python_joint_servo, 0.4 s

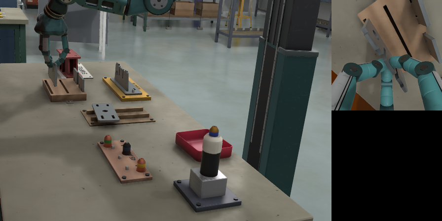R joints -2 40 59 -31 -73 -129, 641 -35 101, 1 0 -100, -68 73 0, 1, tips 0 -6 151, 12 7 152, -6 3 151. Torso joints 778. Base. Camera 538 1389 461, -18 -93 -33, -98 16 8
arm.servo_j([-0.033, 0.702, 1.034, -0.534, -1.272, -2.244])
arm.gripper.move(0.001)
arm.move_thumb(0.000, -0.006, 0.151)
arm.move_index(0.012, 0.007, 0.152)
arm.move_middle(-0.006, 0.003, 0.151)
torso.move(0.778)
base.move(0.000, 0.000, 0.000)

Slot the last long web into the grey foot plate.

arm.servo_j([-0.002, 0.492, 1.607, -0.500, -1.589, -2.461])
arm.gripper.move(0.017)
arm.move_thumb(0.000, 0.013, 0.139)
arm.move_index(-0.015, -0.009, 0.133)
arm.move_middle(0.017, -0.010, 0.133)
